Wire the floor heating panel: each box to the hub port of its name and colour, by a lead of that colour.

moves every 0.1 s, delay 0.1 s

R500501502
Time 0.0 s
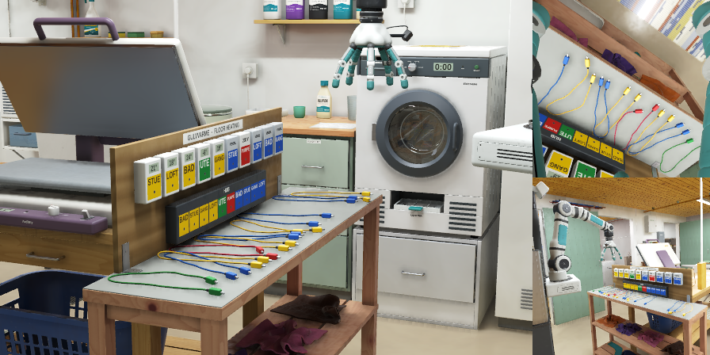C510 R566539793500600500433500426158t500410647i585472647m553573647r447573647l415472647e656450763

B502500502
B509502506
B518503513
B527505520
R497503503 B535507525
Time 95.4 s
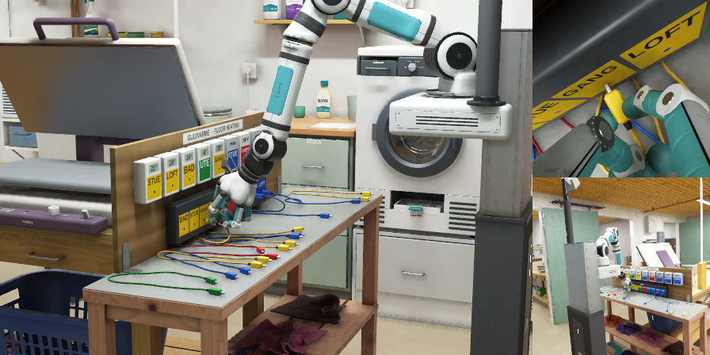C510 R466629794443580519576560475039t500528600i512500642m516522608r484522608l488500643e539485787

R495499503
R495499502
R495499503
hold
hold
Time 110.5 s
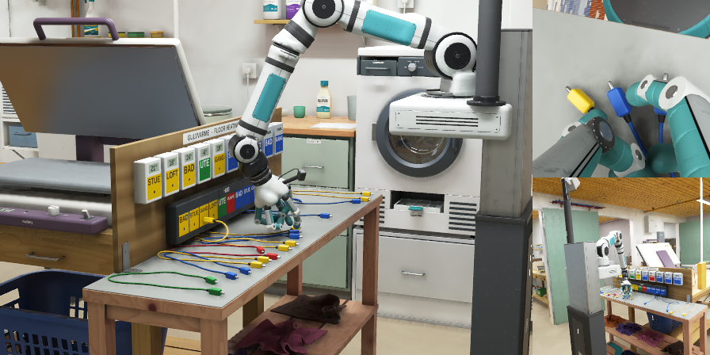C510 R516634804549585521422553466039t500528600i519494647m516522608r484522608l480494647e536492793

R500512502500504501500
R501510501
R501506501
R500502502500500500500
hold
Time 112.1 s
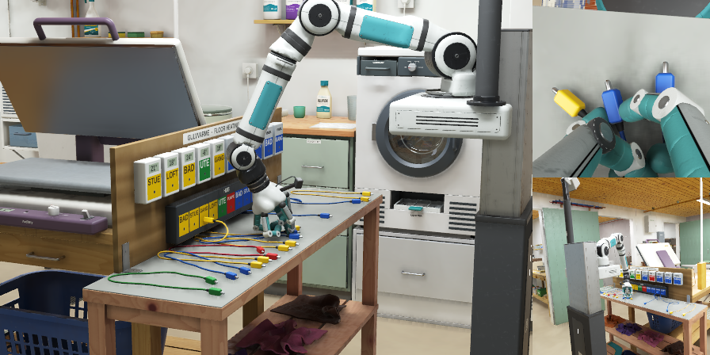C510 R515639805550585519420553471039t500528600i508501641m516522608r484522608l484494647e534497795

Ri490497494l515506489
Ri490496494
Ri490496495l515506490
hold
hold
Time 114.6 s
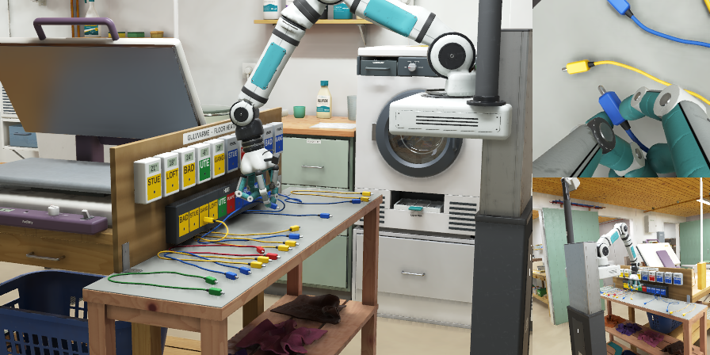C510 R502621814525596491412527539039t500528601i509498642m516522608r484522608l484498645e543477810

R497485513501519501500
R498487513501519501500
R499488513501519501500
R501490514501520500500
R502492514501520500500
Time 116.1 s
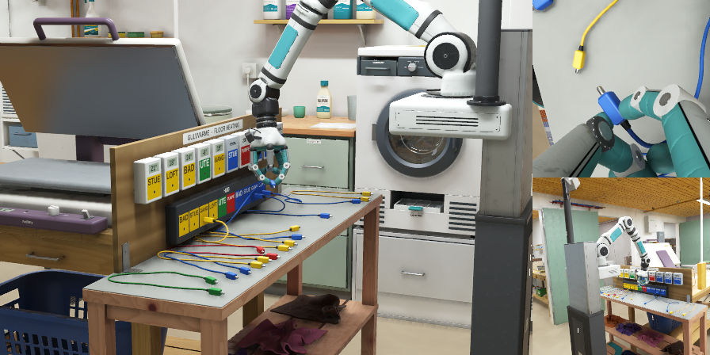C510 R503610835507596473494527596039t500528600i509498642m516522608r484522608l484499645e555468827

R508503513497520499500
R508504513497519500500
R508505513497519501500
R508506512497519501500
R507507512497519501500
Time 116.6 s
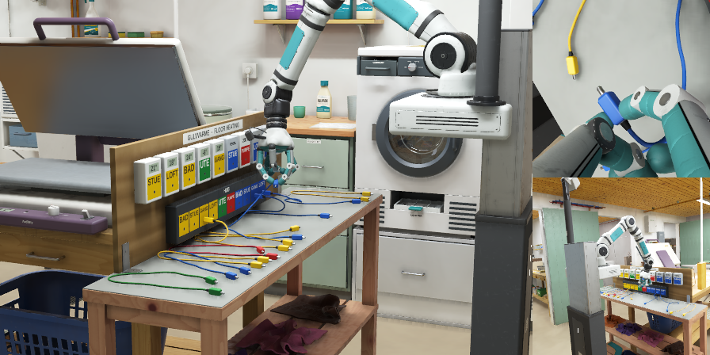C510 R507612842496595468529532590039t500528600i509498642m516522608r484522608l484499645e558468833

R506508512497519501500
R504508512497519501500
R503509511497519502500
R502509511497519502500
R502509510497519502500
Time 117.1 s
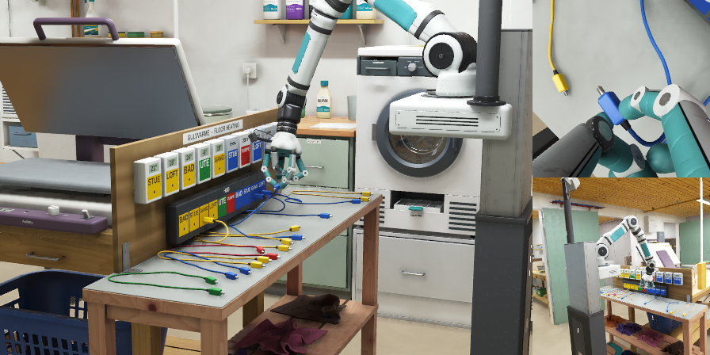C510 R509615848483592466558538573039t500528600i509498642m516522608r484522608l484499645e561470840

R501510510497519503500
R500510509497519503500
R498509508497520503500
R497509507497519504500
R497510507498519504500
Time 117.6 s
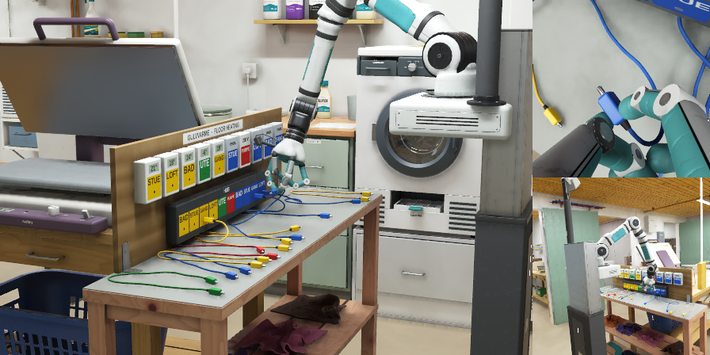C510 R508620853467589470577544546039t500528600i509498642m516522608r484522608l484499645e562473845

R496509506498519504500
R494508505498519504500
R493508504499519504500
R492508503499519504500
R492506502499520505500
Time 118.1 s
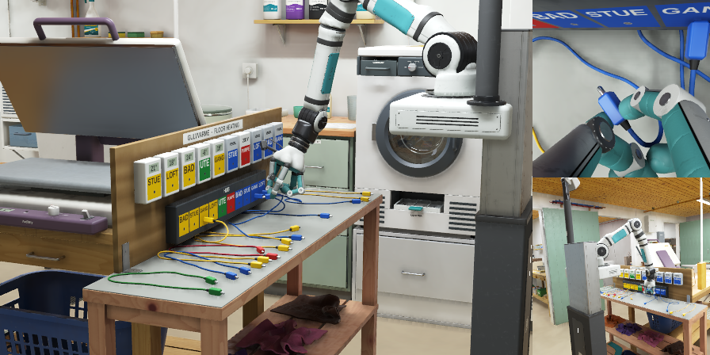C510 R504625856452585481585551515039t500528601i509498642m516522608r484522608l484499645e561476846

R490505502499520505500
R490505502500519504500
R490504502500519504500
R490502503500517504500
R493501502500512503500
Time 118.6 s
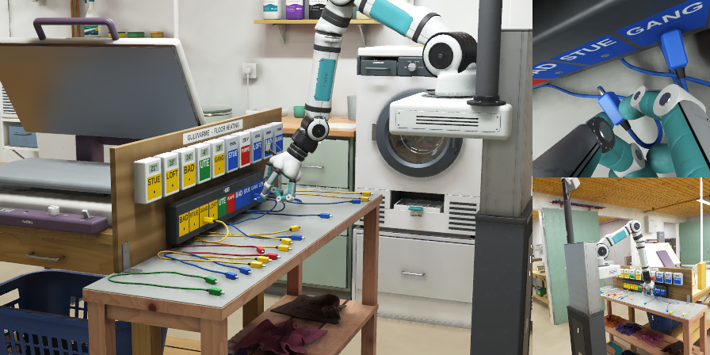C510 R499627858442581498581557485039t500528600i509498642m516522608r484522608l484499645e556479843

R498500501
hold
hold
R501502500498505501500
R500503500495510502500
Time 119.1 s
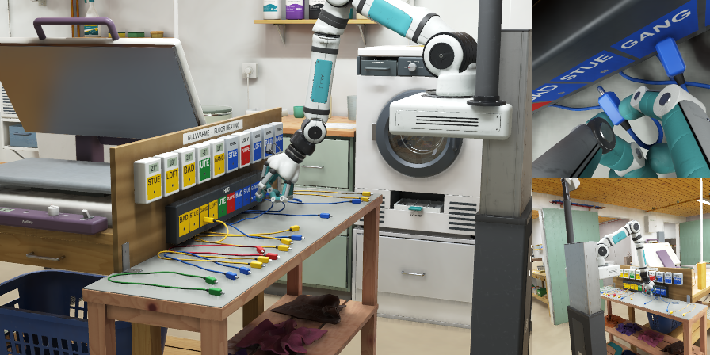C510 R497627859440580505577559476039t500528601i509498642m516522608r484522608l484499645e555479842

R500503499494513502500
R501502499494514502500
R501502499494513501500
R501503499494511501500
R500502500496507501500
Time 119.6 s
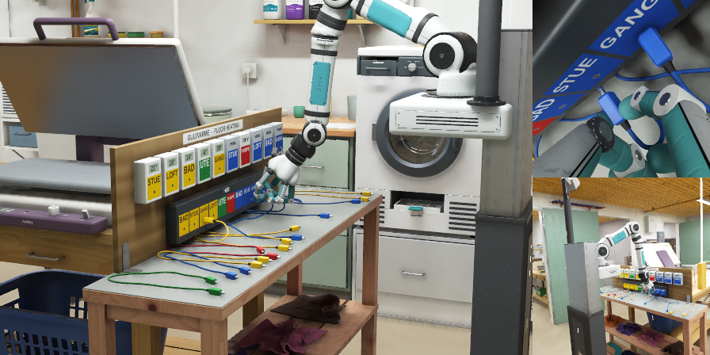C510 R496628859439579510568558454039t500528600i509498642m516522608r484522608l484499645e553480840

hold
hold
hold
R500500501
R499499501
R497499502500499501500
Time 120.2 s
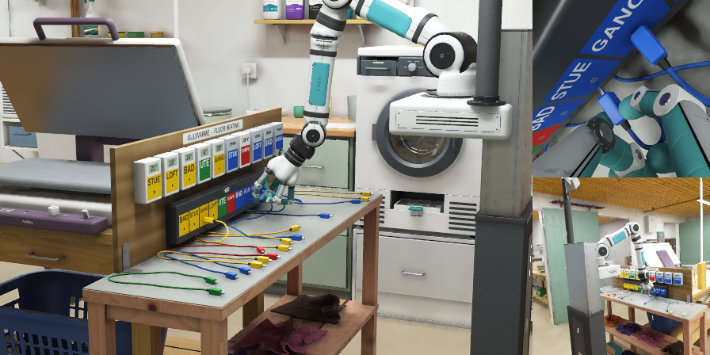C510 R496628859439579511564557448039t500528600i509498642m516522608r484522608l484499645e553481840

R495500502
R495501503
R496500503
R496499503
R495499503
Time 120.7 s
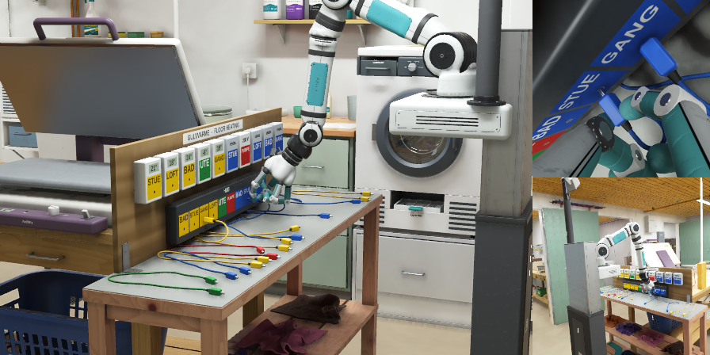C510 R493628860439578510564557449039t500528601i509498642m516522608r484522608l485500644e553481840

R495499502
R495499502
hold
hold
hold
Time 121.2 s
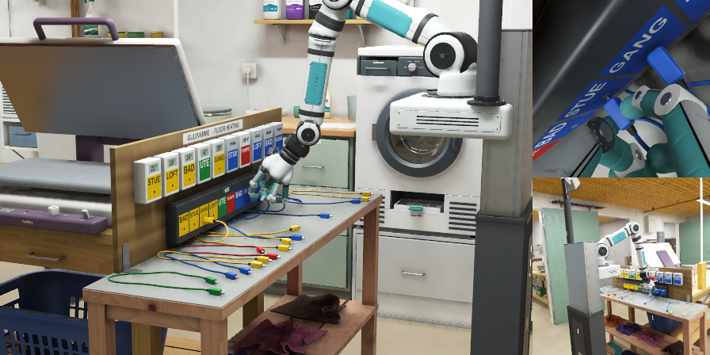C510 R492628861439579510564557449039t500528600i510498642m516522608r484522608l486504643e553481840

R496500502
R493500503
R492500504
R493500504
hold
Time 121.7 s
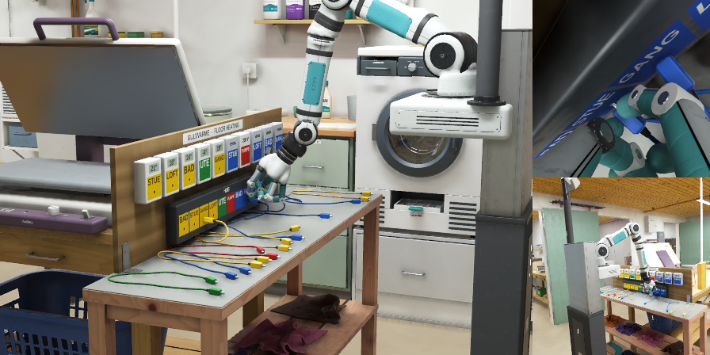C510 R490627861439578510564557449039t500528601i509496642m516522608r484522608l489506640e552481840

hold
hold
R499501501
Ri507498500l493498500
Ri508497500l492497500
Ri508497500l492497500
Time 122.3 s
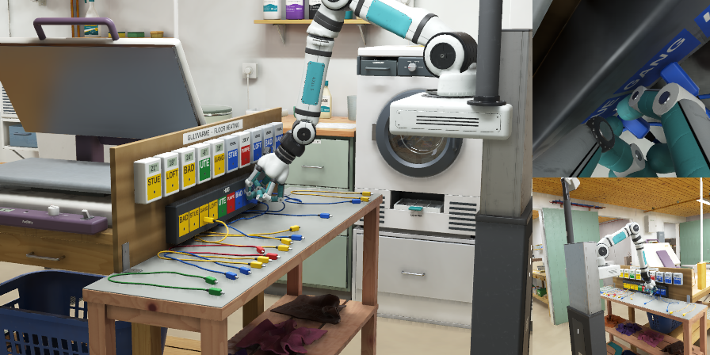C510 R489627862439578510564557449039t500528600i509497640m516522608r484522608l488503640e552481840

Ri507496500l492497500
Ri507495499l492497499
Ri507494500l492496500
Ri509492502l490495502
Ri513491506l488493505
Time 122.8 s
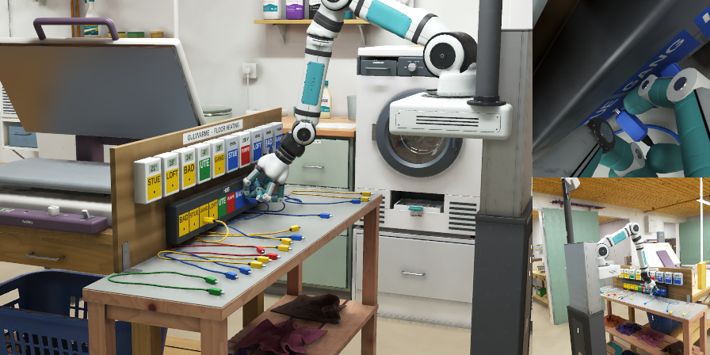C510 R489627862439578510564557449039t500528600i518493638m516522608r484522608l478501638e552482840

Ri513492506l489493506
Ri509495505l496495505
hold
hold
hold
R505504499500498500500
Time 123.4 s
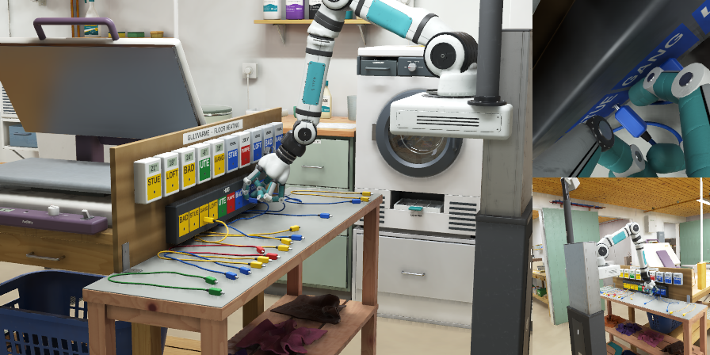C510 R489627861439578510565557449039t500528600i523491641m516522608r484522608l472499642e552481840

R512507497500494500500
R517509496500493500500i496503501l506503497
R518509496500494499500i494511500l506505497
R513507497i496515500
Ri498514500l502501499
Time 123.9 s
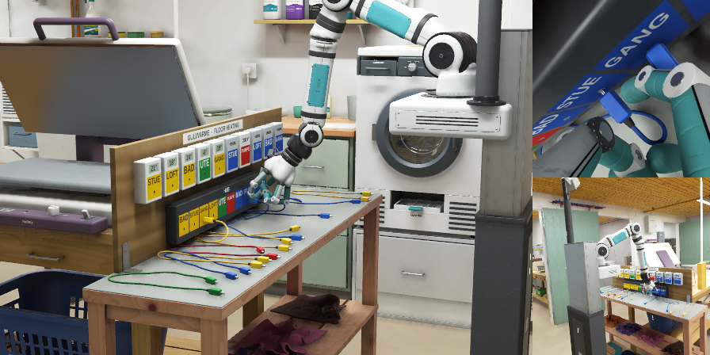C510 R494629860438578506569557456039t500528600i518489641m516522608r484522608l475498642e553482842

Ri501505501l502499501
Ri501496503l504497503
Ri490497500l510496501
Ri491498500l509498501
Ri491500500l509500500
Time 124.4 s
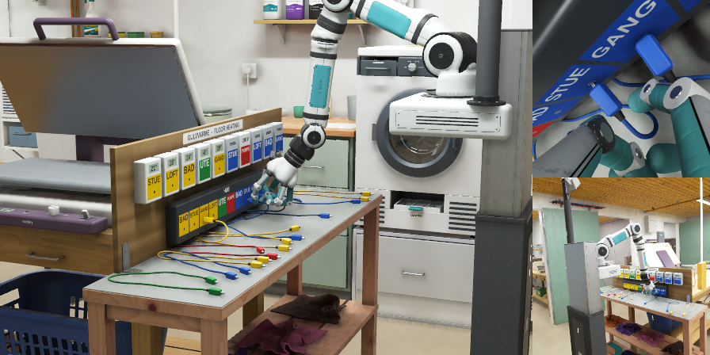C510 R495630860439579505569557456039t500528601i517497644m516522608r484522608l480496644e554483843

Ri492502499l508502500
Ri492502499l508501499
Ri492501499l509501499
Ri490501497l509499499
Ri486501493l509498499
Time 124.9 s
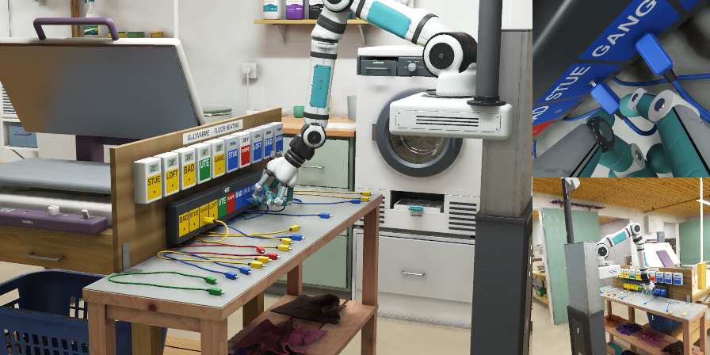C510 R495630860439579505569557456039t500528600i509498646m516522608r484522608l486497647e554483843

Ri484501491l512498496
Ri485501491l513498495
hold
hold
Ri508497501l497499500
Rl495498500
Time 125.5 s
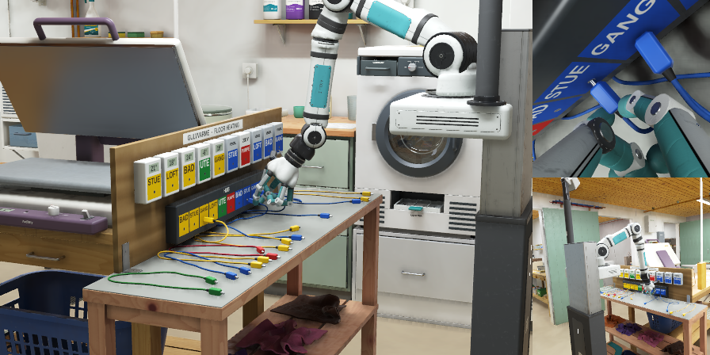C510 R496630859439579505570557456039t500528600i508499646m516522608r484522608l486497649e554483843

Ri508497501l494498501
Ri508497500l495498501
Ri507498500l500499500
Ri504499500l501500499
Ri501499500l501500498
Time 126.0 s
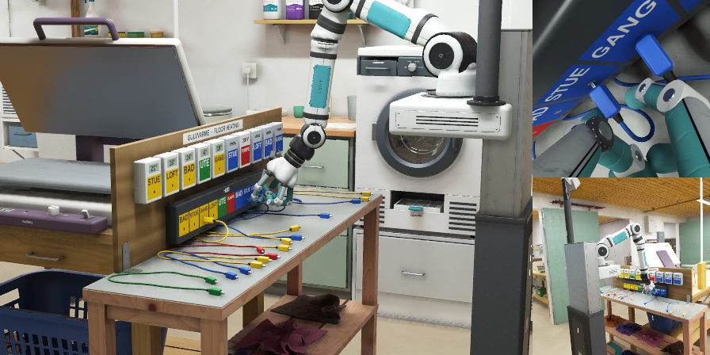C510 R495630860439579505569557456039t500528600i518495647m516522608r484522608l480495649e554483843

hold
hold
R502501497
R504501495500499501500
Rl500499500
hold
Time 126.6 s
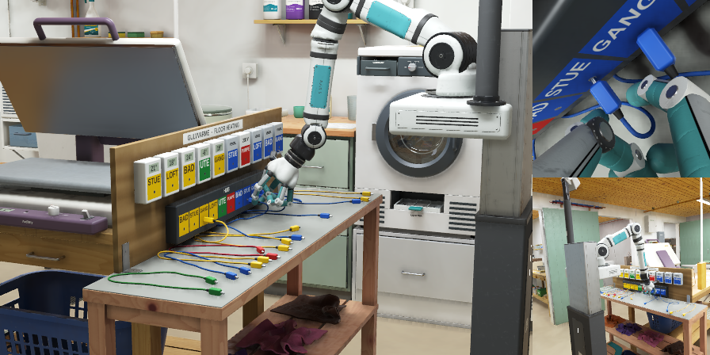C510 R496630858438579504570557456039t500528600i519494647m516522608r484522608l481495647e553483843

Rl500499499
hold
Ri492502500l508502500
Ri491503499l509503498
Ri490503498l511504497
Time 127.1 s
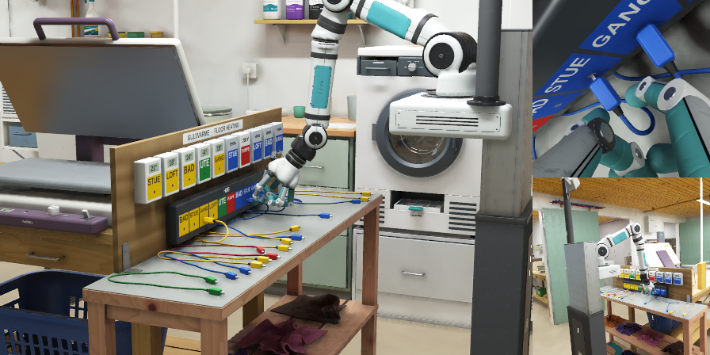C510 R496630858438578504569557456039t500528601i516495647m516522608r484522608l484495647e554483843

Ri488504495l513504494
Ri489504495l513504494
Ri487504493l513503493
Rl515503491
Rl517502489
Rl517501489
Rl518500488
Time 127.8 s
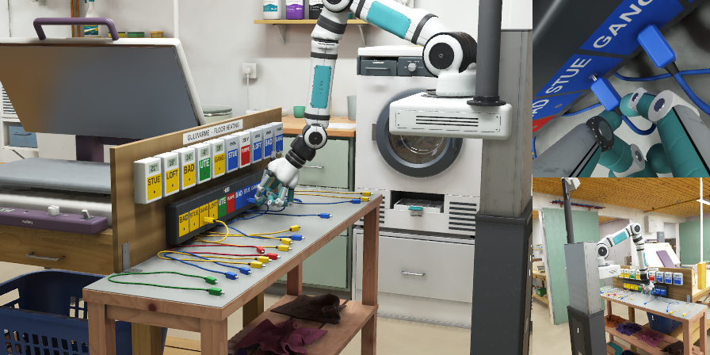C510 R496630858438578504569557456039t500528600i510498646m516522608r484522608l493499645e554483843

Rl518499488
hold
hold
R498497498
R495495497
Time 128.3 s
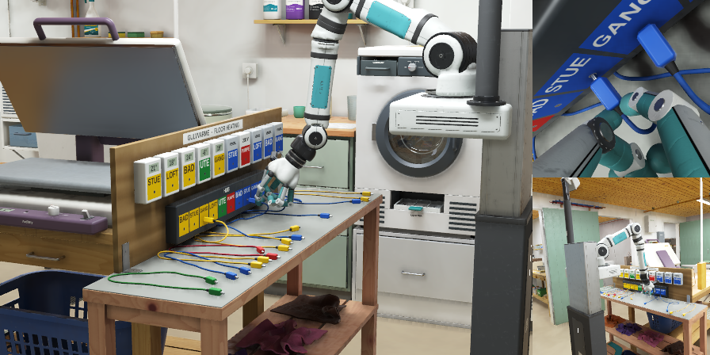C510 R496630858438578504569557456039t500528600i510498646m516522608r484522608l493498645e554483843

R493495499
R493497503
R492497504
R491497505l507497497
R490497505l510494495
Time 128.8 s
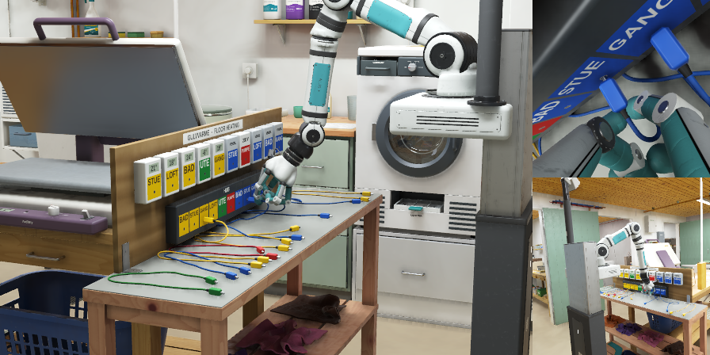C510 R494629858439579504570556456039t500528601i511503646m516522608r484522608l495502642e553481842

R490498505500500501500l514492494
R492498504l516493492
Rl517493491
Rl518493490
hold
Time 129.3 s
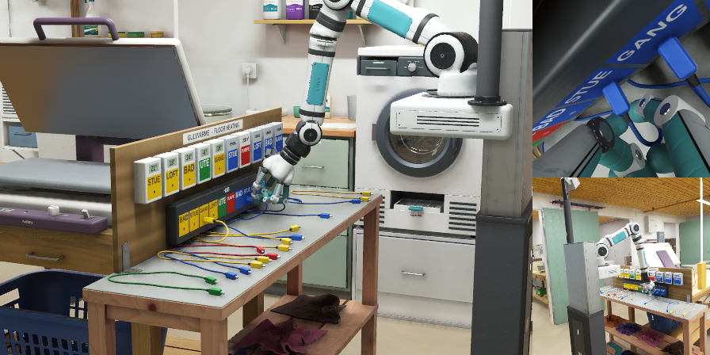C510 R492628858439579503570556456039t500528600i511506645m516522608r484522608l496505642e553481841

hold
R497499502
R501500501
R503501500
R505501499
hold
